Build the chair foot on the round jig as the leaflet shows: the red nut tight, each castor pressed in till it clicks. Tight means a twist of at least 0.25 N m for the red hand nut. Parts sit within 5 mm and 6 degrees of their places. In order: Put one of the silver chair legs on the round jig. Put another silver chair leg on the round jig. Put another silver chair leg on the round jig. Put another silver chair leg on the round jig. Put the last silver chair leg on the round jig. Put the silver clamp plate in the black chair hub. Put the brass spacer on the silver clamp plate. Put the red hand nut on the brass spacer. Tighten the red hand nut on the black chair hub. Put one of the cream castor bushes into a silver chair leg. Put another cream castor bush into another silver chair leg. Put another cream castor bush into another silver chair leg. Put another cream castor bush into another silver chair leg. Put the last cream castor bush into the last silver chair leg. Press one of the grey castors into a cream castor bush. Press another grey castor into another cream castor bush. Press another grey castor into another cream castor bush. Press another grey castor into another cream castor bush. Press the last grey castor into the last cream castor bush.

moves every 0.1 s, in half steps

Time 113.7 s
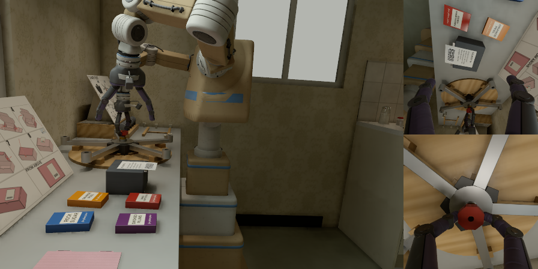C511 R414562550501600500467500406037t500473645i500527646e431472597 L446528442489595529406500466126t500575646i500426647e503467403

R502496501500618500500e499502497
R502494501502616501500e499498497
R502496501500592500500t500517494i500475491
R502494501500548500500t500500499i500499500
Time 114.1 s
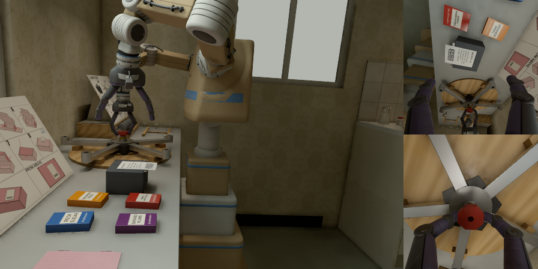C511 R414563550500600500413500450038t500472645i500527646e431472597 L446528442489595529406500466126t500575646i500426647e503467403

Rt500498500i500502500
Rt500497500i500504500
Rt500495500i500506500
R502498504t500495500i500506500
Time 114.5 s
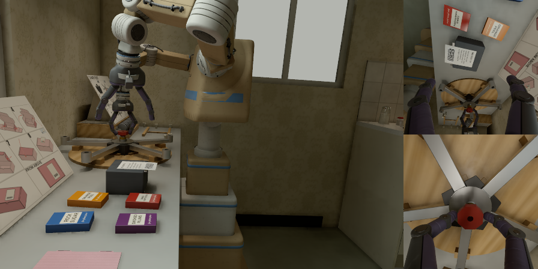C511 R414562550501600500412500452048t500467645i500532646e431472597 L446528442489595529406500466126t500575646i500426647e503467403

Ri500504500
hold
hold
hold
R503498502499454502500
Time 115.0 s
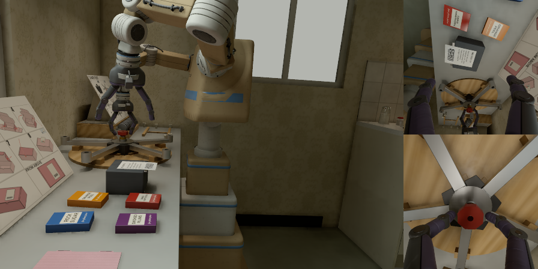C511 R414562550501600500414500450053t500465645i500534646e431472597 L446528442489595529406500466126t500575646i500426647e503467404

R503498502499406502500
R502498504500384500500e508472486
R502498504500384500500
R502496501500386500500
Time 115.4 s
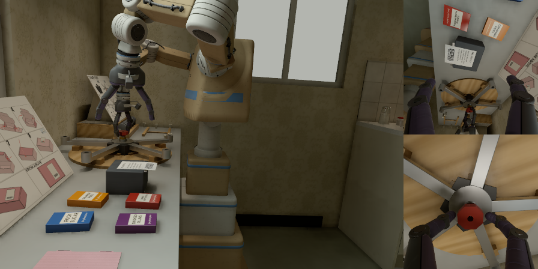C511 R414562550500600500478500402054t500465645i500534646e432467596 L446528442489595529406500466126t500575646i500426647e503467403

R501498503500382500500
R501496503500382500500e511474485
R503498502500382500500e508484486
R503496502500386500500
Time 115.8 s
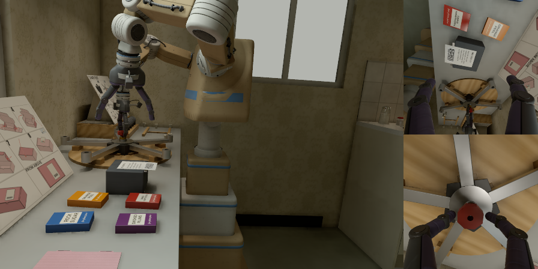C511 R414562550500600500559500419054t500465645i500534646e434463593 L446528442489595529406500466126t500575646i500426647e503466404

R502498504500386500500e500500500
R502496504497382501500e497508501
R502498504498382499500e498508499
R502498501500384500500e501502494
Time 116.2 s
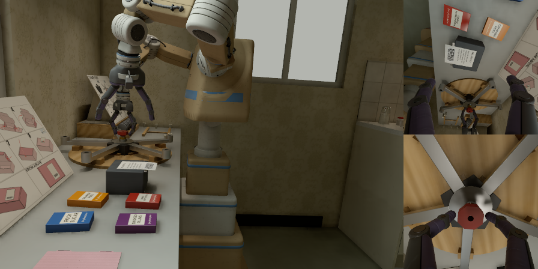C511 R414562550501600500600499491054t500465645i500534646e433463594 L446528442489595529406500466126t500575646i500426647e503467403

R502498501499384502500e501502494
R502498501499382502500e500504496
R501496503499382502500e499506497
R502496504500382500500
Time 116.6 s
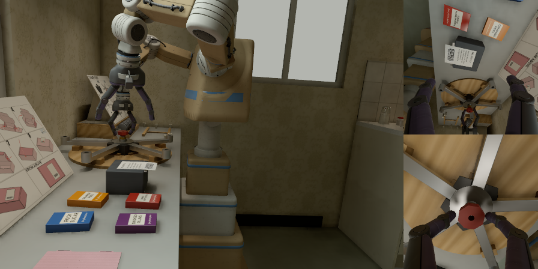C511 R414562550500600500573500569054t500464645i500534646e433463594 L446528442489595529406500466126t500575646i500426647e503466403

R502498504500382500500e503496495
R503498502499384502500e500504496
R503498502500384500500e498508499
R502498501500384500500e499506497
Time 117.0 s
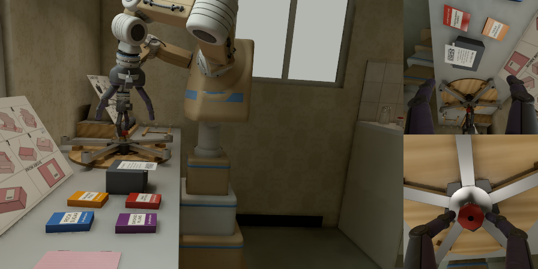C511 R414562550500600500497500600054t500465645i500534646e434462593 L446528442489595529406500466126t500575646i500426647e503466403

R502498501500384500500
R501496503499382502500e501498498
R502496504500384500500e497506505
R502498504500386500500
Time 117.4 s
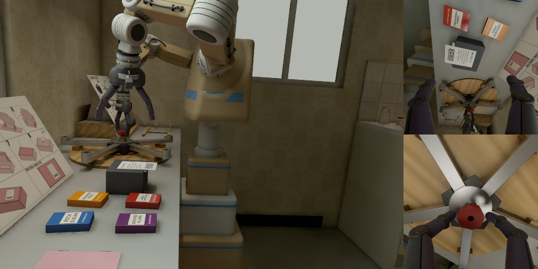C511 R414562550500600500423500564054t500464645i500534646e434462593 L446528442489595529406500466126t500575646i500426647e503466403

R502498501500392500500t500505500i500494500
R503496502500430500500t500502500i500496500
R503498502498472499500t500514497i500479495
R501498503t500504500i500495500
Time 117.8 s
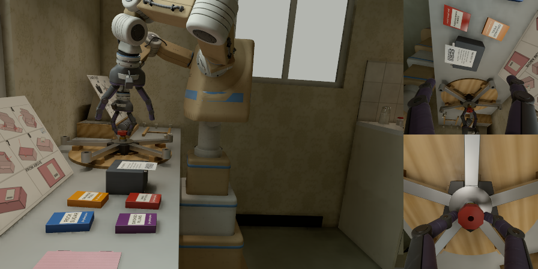C511 R414562550500600500404500526040t500471645i500528646e435460592 L446528442489595529406500466126t500575646i500426647e503466403

Rt500503501i500502501
R503498502500502500500t500510498i500483496
R503498502t500524492i500464485
Rt500533485i500451473
hold
